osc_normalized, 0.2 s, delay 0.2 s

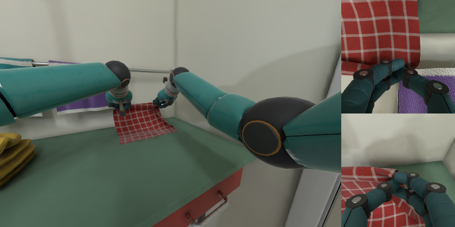R 785 -116 987, 84 17 -52, 20 -98 1, 0, tips 0 -6 145, 12 3 146, -12 -1 144. L 756 70 989, 83 13 -54, -16 99 0, 0, tips 0 4 145, 12 1 146, -12 -1 146. Base. Head -14 14. Camera 199 -23 1088, 94 -24 -24, -24 -97 0

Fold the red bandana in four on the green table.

[0.013, -0.001, -0.036, 0.000, 0.000, 0.000, 1.00, 0.000, 0.000, 0.000, 0.000, 0.000, 0.000, 0.000, 0.000, 0.000, 0.006, 0.004, -0.038, 0.000, 0.000, 0.000, 1.00, 0.000, 0.000, 0.000, 0.000, 0.000, 0.000, 0.000, 0.000, 0.000, 0.000, 0.000, 0.000, 0.000, 0.000]
